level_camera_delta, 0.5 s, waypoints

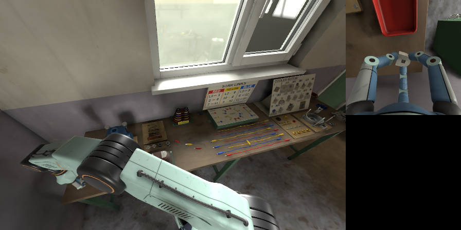R -454 642 172, -1 100 0, -39 0 -92, 26, tips 0 -21 146, 18 11 146, -19 10 145. Base. Head -26 46. Camera 1428, 0 72 70, 100 0 0

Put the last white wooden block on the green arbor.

R554462524499583500485t500514494i482489490m517491491 B500500500
